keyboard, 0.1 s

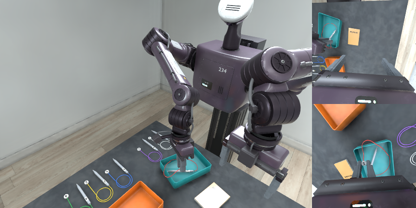R 102 585 470, 8 98 -16, -30 18 94, 14. L 227 407 300, 0 100 0, 65 0 -76, 110. Camera 658, 0 54 84, 100 -1 0

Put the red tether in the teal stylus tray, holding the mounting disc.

R> d9 f7 w11 i1 x14
